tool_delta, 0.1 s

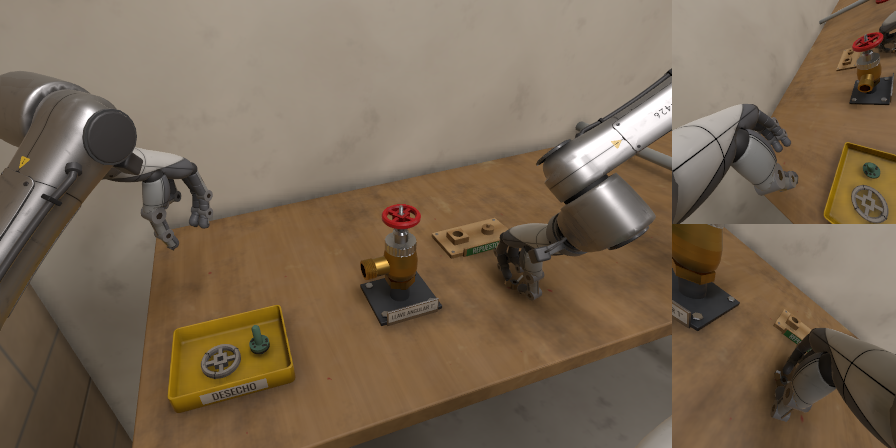R 275 503 535, 0 100 1, -28 0 96, 11, tips 17 31 122, 18 70 123, 7 47 80, -11 43 71. L -241 317 489, 0 100 0, -38 0 -93, 39, tips 14 -23 134, 25 -78 135, 7 -79 135, -11 -44 71. Base. Camera 510, -4 55 83, 100 7 0

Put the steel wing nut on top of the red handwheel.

R499500503500500500494t501504500i501496500m500500500r500500500 L500500500t500500500i500500500m500500500r500500500 B500500500
